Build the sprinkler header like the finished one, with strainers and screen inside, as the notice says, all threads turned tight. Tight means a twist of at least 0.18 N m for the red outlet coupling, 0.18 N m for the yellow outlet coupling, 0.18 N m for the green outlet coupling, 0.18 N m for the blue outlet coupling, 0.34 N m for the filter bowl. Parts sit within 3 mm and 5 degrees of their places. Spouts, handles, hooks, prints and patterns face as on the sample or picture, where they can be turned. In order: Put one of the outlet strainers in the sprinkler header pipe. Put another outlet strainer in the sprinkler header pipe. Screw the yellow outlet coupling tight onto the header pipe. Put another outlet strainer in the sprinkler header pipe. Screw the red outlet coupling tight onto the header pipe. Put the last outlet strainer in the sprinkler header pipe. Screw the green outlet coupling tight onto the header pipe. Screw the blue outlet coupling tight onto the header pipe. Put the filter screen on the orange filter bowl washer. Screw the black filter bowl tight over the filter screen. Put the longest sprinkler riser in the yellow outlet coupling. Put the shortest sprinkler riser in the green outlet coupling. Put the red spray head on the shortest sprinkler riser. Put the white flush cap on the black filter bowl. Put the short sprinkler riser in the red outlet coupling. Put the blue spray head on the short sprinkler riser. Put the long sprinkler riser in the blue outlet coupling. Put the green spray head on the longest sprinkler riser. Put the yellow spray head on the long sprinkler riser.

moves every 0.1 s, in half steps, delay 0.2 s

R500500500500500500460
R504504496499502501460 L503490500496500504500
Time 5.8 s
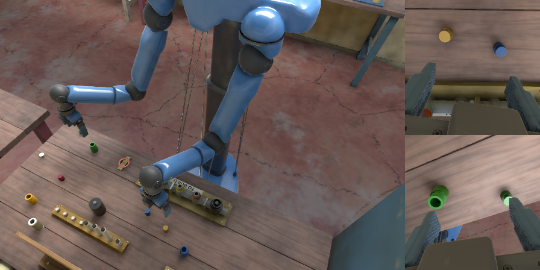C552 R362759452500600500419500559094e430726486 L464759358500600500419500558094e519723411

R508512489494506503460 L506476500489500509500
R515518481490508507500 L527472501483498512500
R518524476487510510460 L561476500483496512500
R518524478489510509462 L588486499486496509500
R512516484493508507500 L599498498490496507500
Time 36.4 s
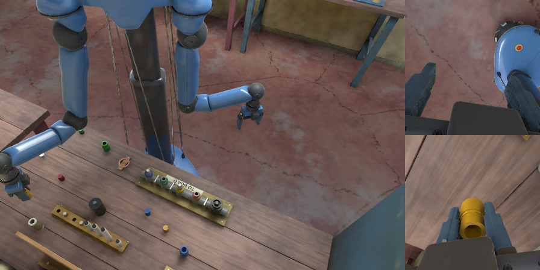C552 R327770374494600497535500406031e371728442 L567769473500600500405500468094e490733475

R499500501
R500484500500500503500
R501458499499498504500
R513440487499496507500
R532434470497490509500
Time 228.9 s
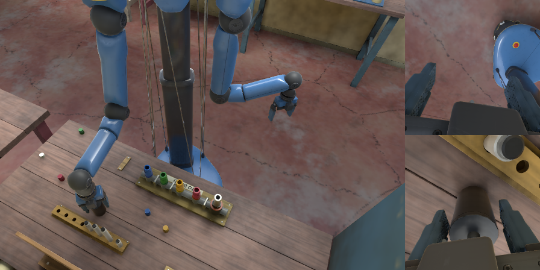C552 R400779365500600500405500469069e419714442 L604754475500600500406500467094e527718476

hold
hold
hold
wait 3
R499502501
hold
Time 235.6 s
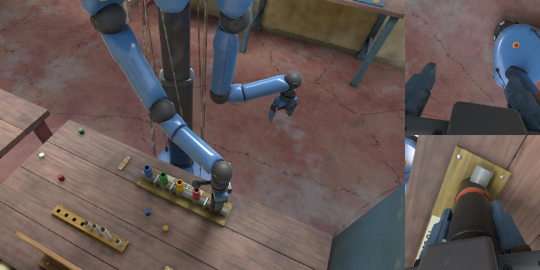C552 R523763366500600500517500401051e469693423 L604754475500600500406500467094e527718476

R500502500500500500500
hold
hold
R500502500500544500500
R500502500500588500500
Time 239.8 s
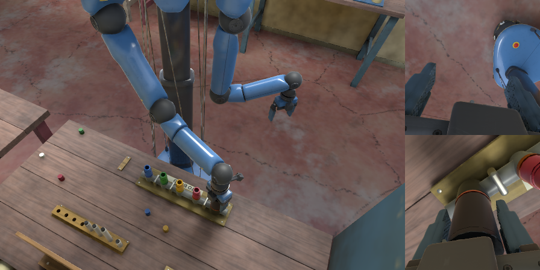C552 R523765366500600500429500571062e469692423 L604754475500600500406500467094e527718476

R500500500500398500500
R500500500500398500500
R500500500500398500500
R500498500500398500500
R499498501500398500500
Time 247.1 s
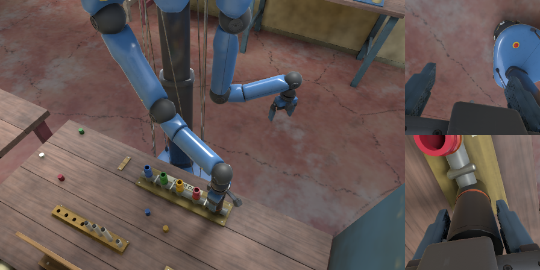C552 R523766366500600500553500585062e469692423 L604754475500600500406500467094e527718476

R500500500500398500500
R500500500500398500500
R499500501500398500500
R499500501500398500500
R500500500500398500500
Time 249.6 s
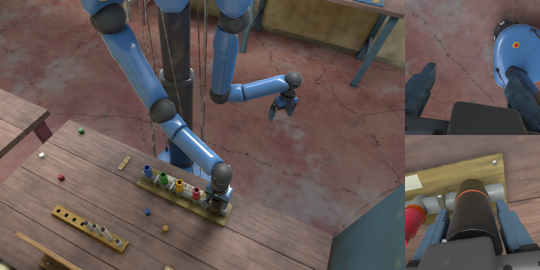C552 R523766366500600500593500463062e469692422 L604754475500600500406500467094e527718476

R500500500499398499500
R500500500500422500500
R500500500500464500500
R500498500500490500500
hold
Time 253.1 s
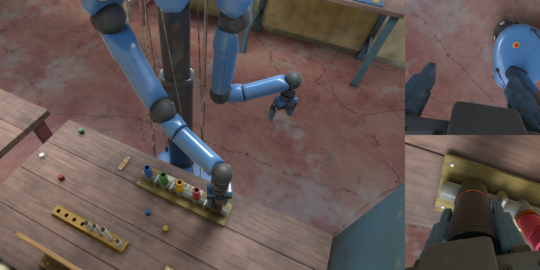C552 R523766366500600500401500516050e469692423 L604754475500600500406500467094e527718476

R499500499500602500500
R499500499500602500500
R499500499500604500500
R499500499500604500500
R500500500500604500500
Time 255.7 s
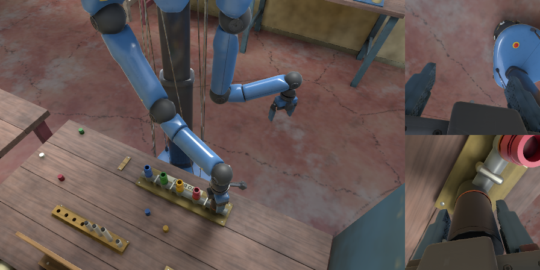C552 R523766366500600500465500594061e469692422 L604754475500600500406500467094e527718476

R500498500500400500500
R500500500500402500500
R500500500500402500500
R500500500500402500500
R500498500500402500500
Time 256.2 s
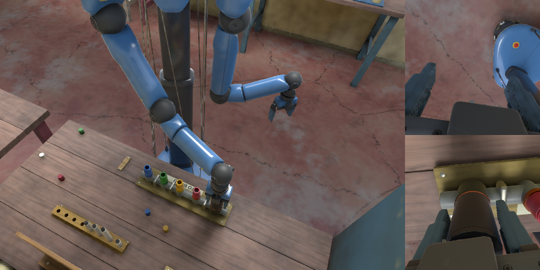C552 R523766366500600500403500526061e469692423 L604754475500600500406500467094e527718476

R500498500500402500500
R500500500500402500500
R500500500500402500500
R500500500500400500500
R500500500500408500500
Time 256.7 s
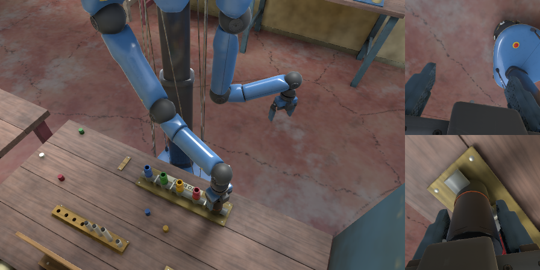C552 R523766366500600500423500436061e469692423 L604754475500600500406500467094e527718476

R500498500500444500500
hold
R499500501500498500500
hold
R500500500500500500460
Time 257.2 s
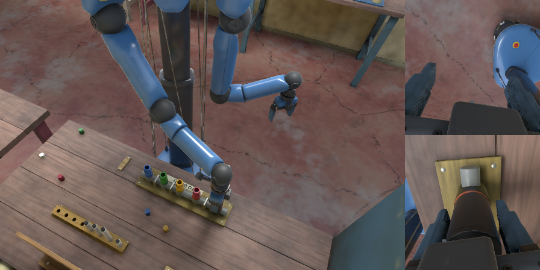C552 R523766366500600500467500406061e469692423 L604754475500600500406500467094e527718476

R500498500500500500460
R500498500500500500460
hold
R500500500500500500460
R500500500500500500490
R500500500500508500490
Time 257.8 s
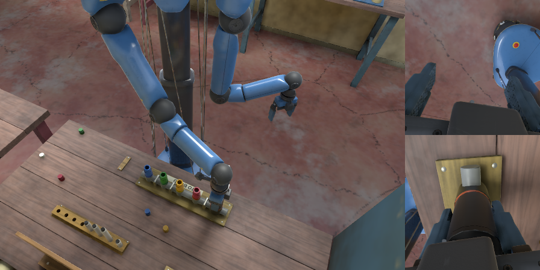C552 R523766366500600500467500406051e469692423 L604754475500600500406500467094e527718476

R500500500500540500490
R500500500500576500500
R500500500500594500500
R500500500500598500500
R500500500500598500500
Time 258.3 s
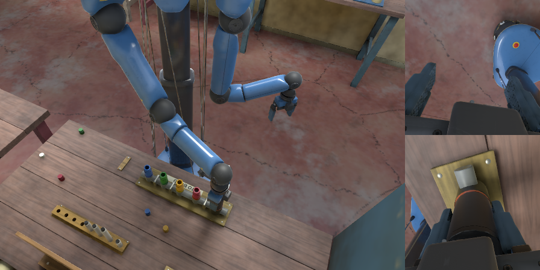C552 R523766366500600500441500419051e469692423 L604754475500600500406500467094e527718476

R499500499500598500500
R500500500500598500500
R499500501501608499500
R499500501501608499500
R500500500500606500500
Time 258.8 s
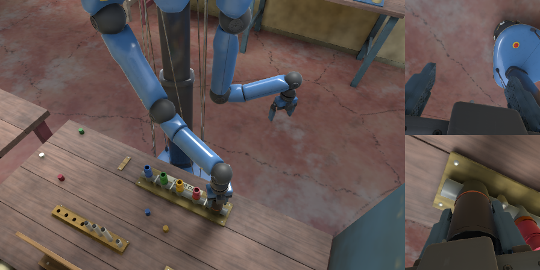C552 R523766366500600499400500493051e469692423 L604754475500600500406500467094e527718476

R499500499500606500500
R500500500500608500500
R500500500500604500500
R499500499500600500500
R499500499500566500500
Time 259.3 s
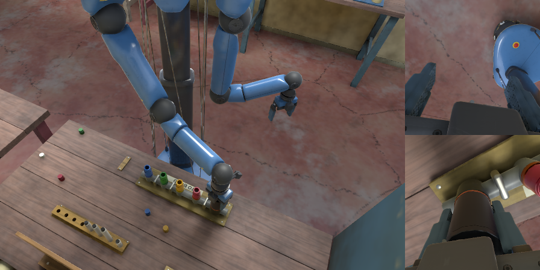C552 R523766366500600500434500575051e469692422 L604754475500600500406500467094e527718476

hold
R500500500500514500500
hold
hold
R500500500500508500514
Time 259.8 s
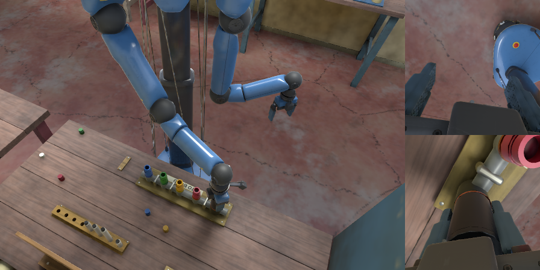C552 R523766366500600500473500596050e469692422 L604754475500600500406500467094e527718476

hold
hold
hold
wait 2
R500498500500494500500
R500498500500454500500
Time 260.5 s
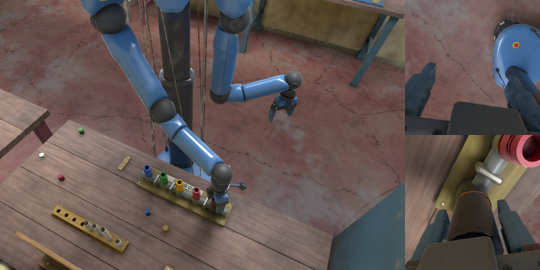C552 R523766366500600500475500597064e469692422 L604754475500600500406500467094e527718476

R500498500500414500500
R499500501500398500500
R499500501500394500500
R500500500500392500500
R500500500500392500500
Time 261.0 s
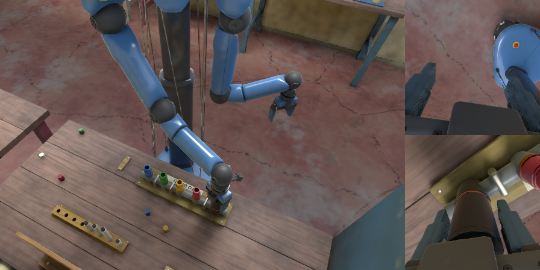C552 R523766366500600500429500570064e469692422 L604754475500600500406500467094e527718476

R500500500500392500500
R500500500500392500500
R500498500500392500500
R500498500500392500500
R500500500500394500500
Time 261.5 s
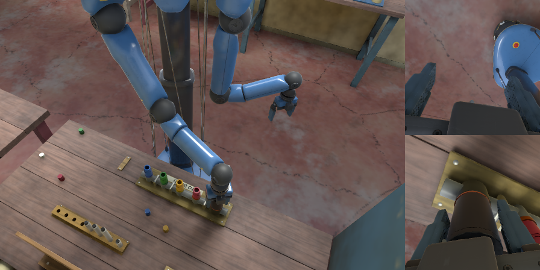C552 R523766366500600500404500474064e469692422 L604754475500600500406500467094e527718476

R500500500500394500500
R499500501500392500500
R499498501500400500500
R500500500500438500500
R500500500500478500500
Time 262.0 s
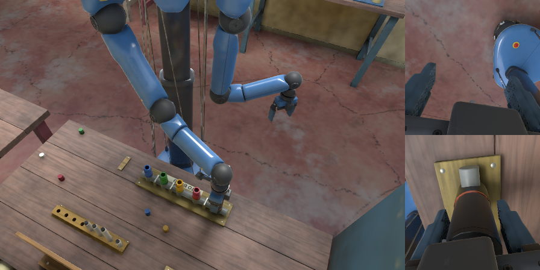C552 R523766366500600500473500404064e469692423 L604754475500600500406500467094e527718476

hold
hold
R500472500
R500440500
R499416499
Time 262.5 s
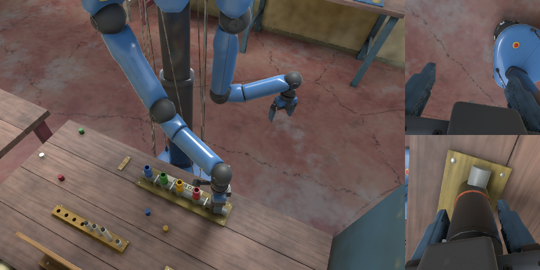C552 R523766366500600500501500400064e469692422 L604754475500600500406500467094e527718476

R490410499500502500500
R460430489500512494500
R426462479501520490500
R405486472500524489500
R401498470498526487500
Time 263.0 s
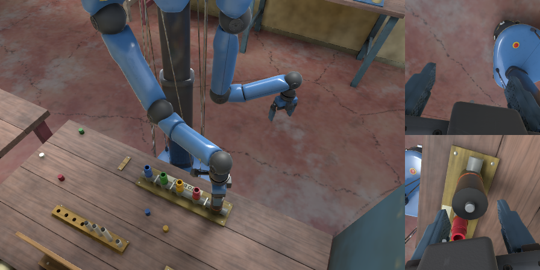C552 R520746365502600500497500400064e465695424 L604754475500600500406500467094e527718476

R401504470498526487500
R402502469498524487500
R402502469497524489500
R403502470494526489500
R403502470494526489500
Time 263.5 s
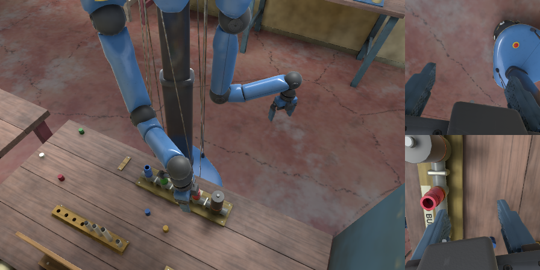C552 R493745356514599497474500404064e448705427 L604754475500600500406500467094e527718476

R400502468494526489500
R400502468494526489500
R402502469494524489500
R402502469493524490500
R402500466491526489500
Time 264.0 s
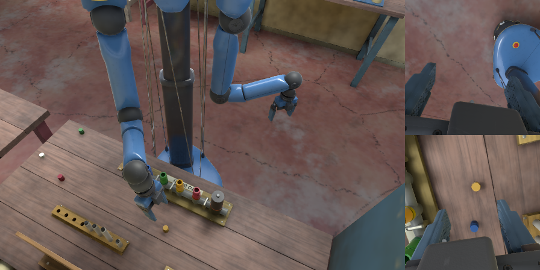C552 R462745347524596485449500414064e432709431 L604754475500600500406500467094e527718476

R400500468491526489500
R399502469491526492500
R400500468491524492500
R405500469490524493500
R423500476491520494500
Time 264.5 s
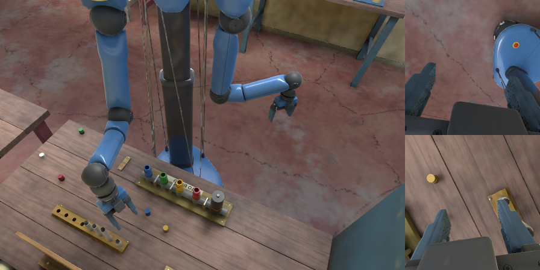C552 R437746339529592473431500428064e424710432 L604754475500600500406500467094e527718476

R447500482493514496500
R473498491
R493500499500502500500
hold
hold
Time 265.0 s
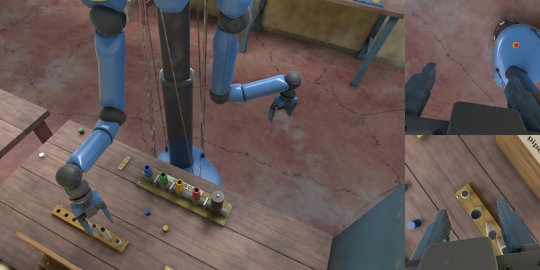C552 R419746333529588463421500439064e418710431 L604754475500600500406500467094e527718476

R499516499500500500469
R499536499
R500544500
R500544500
R500536500
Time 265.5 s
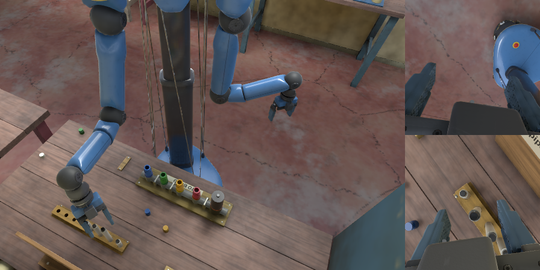C552 R419750332529588463421500439064e418710432 L604754475500600500406500467094e527718476

R499524501
R500512503
hold
hold
hold
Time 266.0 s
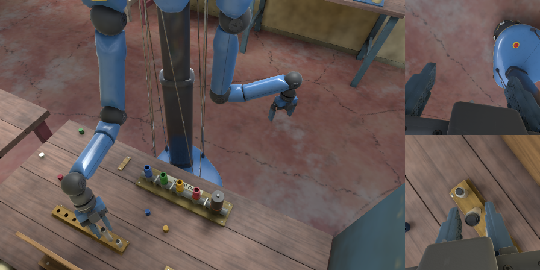C552 R419758332529588463421500439033e418710433 L604754475500600500406500467094e527718476

R500500500500500500467
hold
hold
hold
hold
hold
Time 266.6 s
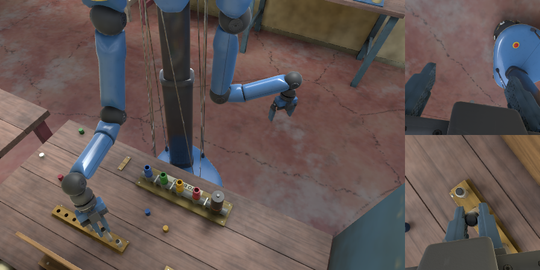C552 R419758332529588463421500439017e418710433 L604754475500600500406500467094e527718476

R500490500
R500472500
R507460504
R519456515
R526462522
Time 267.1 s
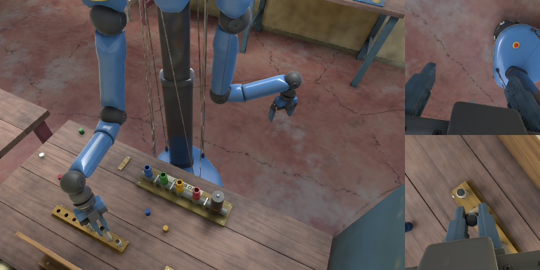C552 R419754333529588463420500439017e418710432 L604754475500600500406500467094e527718476

R527476521
R519488512500502500500
hold
R501500501
hold
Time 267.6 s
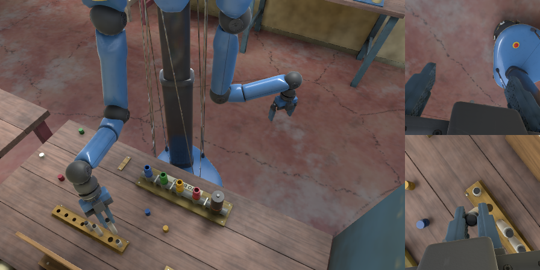C552 R425747337528588462420500440017e420712436 L604754475500600500406500467094e527718476

hold
R519492515
R542482532
R559476546
R572472555
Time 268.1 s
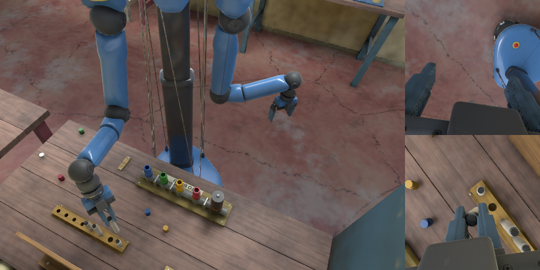C552 R428746339528588462420500440017e421712438 L604754475500600500406500467094e527718476

R577470558
R576470560500502500500
R574470558
R576470557
R576472557501500499500
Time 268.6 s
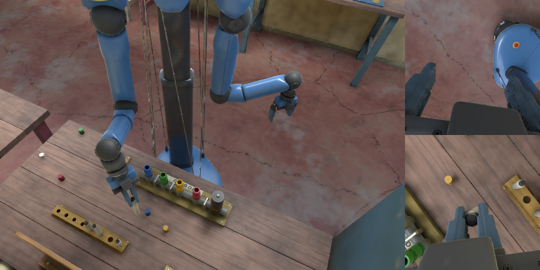C552 R448738355527588462419499441017e426716450 L604754475500600500406500467094e527718476

R576472560
R577474561
R579478560
R577482558500502500500
R573486557
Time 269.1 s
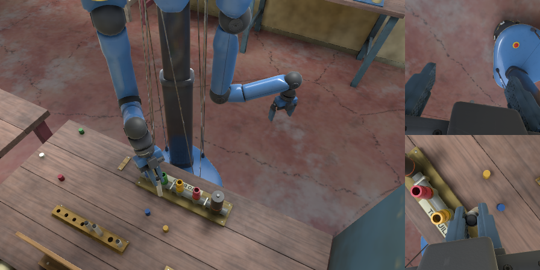C552 R471730373527588462419500442017e429717460 L604754475500600500406500467094e527718476

R559492546
R540496530
R521498515501500499500
hold
hold
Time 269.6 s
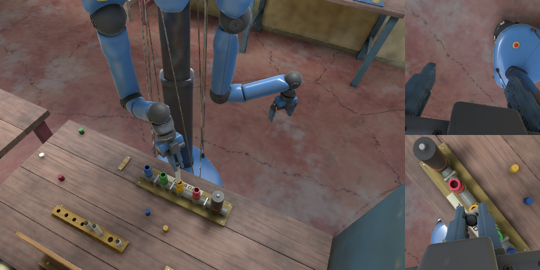C552 R485728384527588461418499442017e430718462 L604754475500600500406500467094e527718476

hold
R499510499
R499520501
R499520501
R500516500
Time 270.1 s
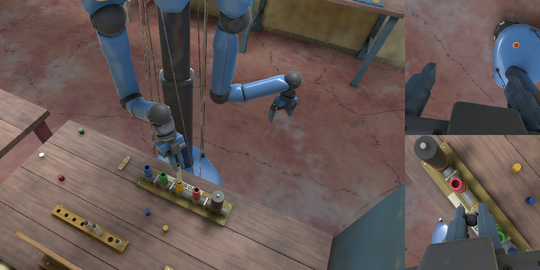C552 R485730384527588462418500442017e430718462 L604754475500600500406500467094e527718476

R500516500
R500518500
hold
R500502500
hold
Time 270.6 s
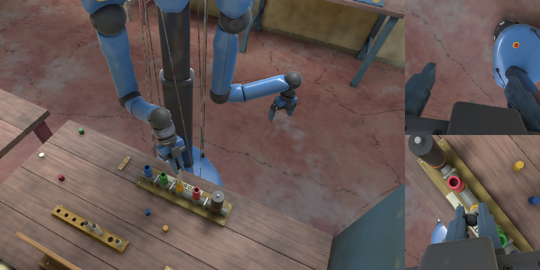C552 R485735384527588462418500442017e428718465 L604754475500600500406500467094e527718476

hold
R500510500501500501500
R500520500503500503500
R499526501506500503500
R499534501507500504500
hold
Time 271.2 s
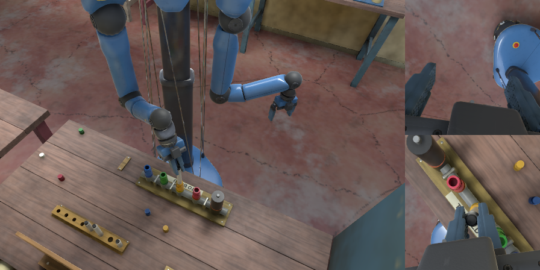C552 R485735384527588462418500443017e428718465 L604754475500600500406500467094e527718476

hold
hold
hold
R499516501504500501500
R497502500500500500500
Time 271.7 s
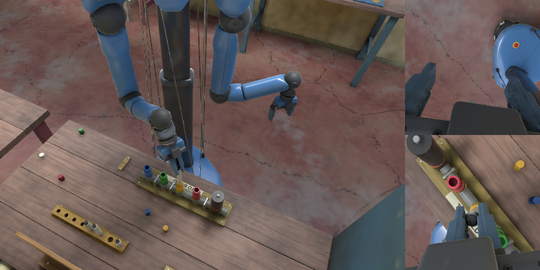C552 R485735384527589462418500443017e428718464 L604754475500600500406500467094e527718476

R499498499
R500498500500500500500
hold
hold
hold
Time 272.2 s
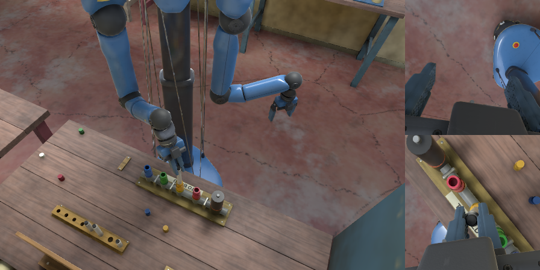C552 R485735384527588462418500443017e428718465 L604754475500600500406500467094e527718476

hold
R500498500500500500516
hold
hold
hold
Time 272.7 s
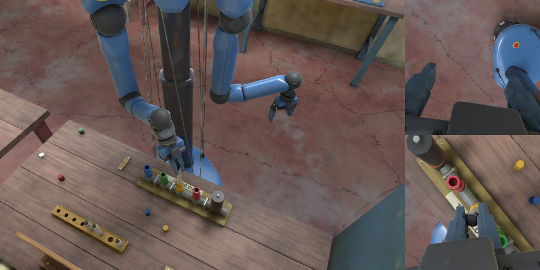C552 R485735384527588462418500443017e428718465 L604754475500600500406500467094e527718476

R500496500
R500474500
R497452497
R480446481501502501500
R460454461503504503500
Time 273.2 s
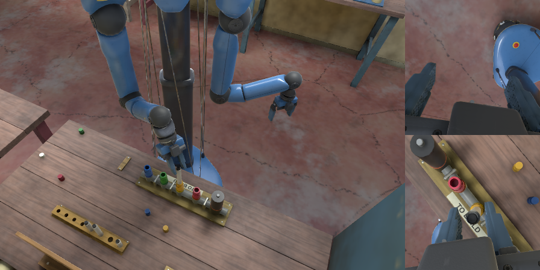C552 R485731383527588462418500443033e429718464 L604754475500600500406500467094e527718476

R445480444506504503500
R435510435507506504500
R431530430507506504500
R434538433506506506500
R437544436506506506500
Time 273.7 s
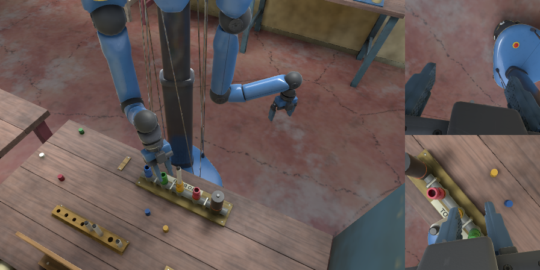C552 R472726370523591465416500446033e432716453 L604754475500600500406500467094e527718476

R438548437506506506500
R440552439504506504500
R441556443504506504500
R441558443504504504500
R442558442504504504500
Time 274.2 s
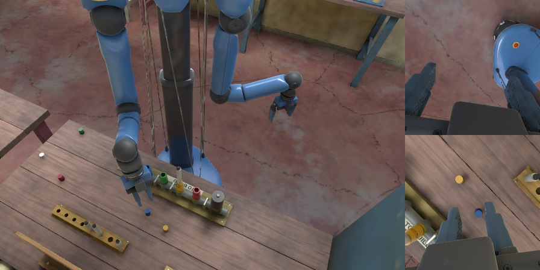C552 R454739352518594469413500450033e430714444 L604754475500600500406500467094e527718476

R442556442506506503500
R442556442506506503500
R442556442504506504500
R447554446504506504500
R458542457504504504500
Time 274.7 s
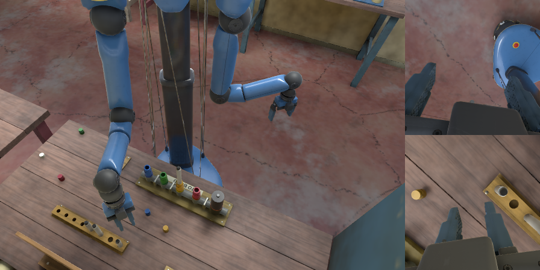C552 R438755336514596474411501454033e427710432 L604754475500600500406500467094e527718476

R471528469
R486514483
hold
hold
hold
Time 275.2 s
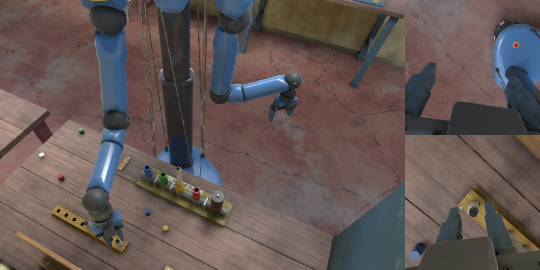C552 R429764327512597477410500456033e424704420 L604754475500600500406500467094e527718476

hold
R500500500
R500510500
R499526501
R500538503
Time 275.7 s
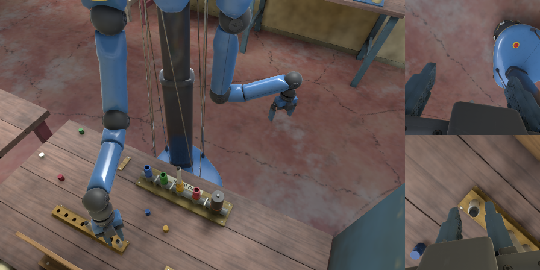C552 R429764327511596476410500457033e424704421 L604754475500600500406500467094e527718476

R501544501
R500540500
R500528500
R500516500
R500506500
